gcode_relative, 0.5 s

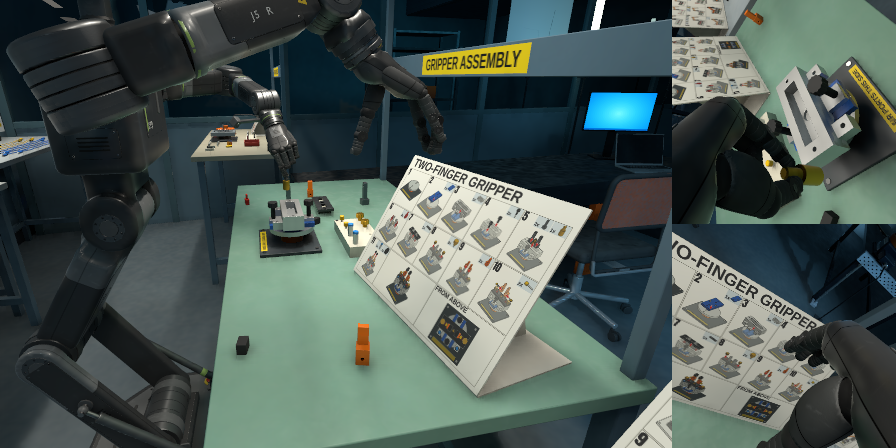R 510 -420 329, 0 0 -100, 100 0 0, 96, tips 15 -12 123, 21 106 124, 4 106 125, -13 107 122, -28 104 102. L 376 103 168, 26 2 -97, -6 100 1, 1, tips 15 -35 124, 16 -57 125, 6 -45 63, -10 -43 56, -22 -42 51. Base. Camera 303 -995 429, 18 92 -35, 98 -20 0

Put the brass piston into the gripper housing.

T1 G91 G1 X0.4 Y-0.8 Z-0.4
T2 G91 G1 X3.1 Y-87.0 Z-13.5 A-0.5 B0.0 C19.2 S0.0
